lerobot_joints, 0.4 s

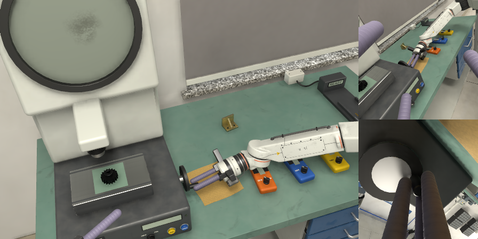R joints 98 80 62 101 18 -33 -12, 671 -320 70, 63 75 -21, -14 -16 -98, 18. L joints 142 37 31 88 65 -88 98, 608 76 379, -15 -98 -12, -99 16 -6, 116. Torso joints 654. Camera 285 349 1048, 40 -63 -66, -87 -48 -7
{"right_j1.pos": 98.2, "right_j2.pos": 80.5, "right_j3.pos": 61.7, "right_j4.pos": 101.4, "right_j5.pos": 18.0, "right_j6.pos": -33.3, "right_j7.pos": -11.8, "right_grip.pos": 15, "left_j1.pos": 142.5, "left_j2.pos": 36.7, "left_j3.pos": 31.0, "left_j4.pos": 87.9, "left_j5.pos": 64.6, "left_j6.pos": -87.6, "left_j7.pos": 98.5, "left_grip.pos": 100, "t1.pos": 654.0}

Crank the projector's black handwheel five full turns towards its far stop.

{"right_j1.pos": 104.8, "right_j2.pos": 80.1, "right_j3.pos": 60.3, "right_j4.pos": 99.0, "right_j5.pos": 11.6, "right_j6.pos": -36.2, "right_j7.pos": -0.8, "right_grip.pos": 10, "left_j1.pos": 142.2, "left_j2.pos": 36.5, "left_j3.pos": 31.1, "left_j4.pos": 87.6, "left_j5.pos": 64.7, "left_j6.pos": -87.7, "left_j7.pos": 98.5, "left_grip.pos": 100, "t1.pos": 654.2}
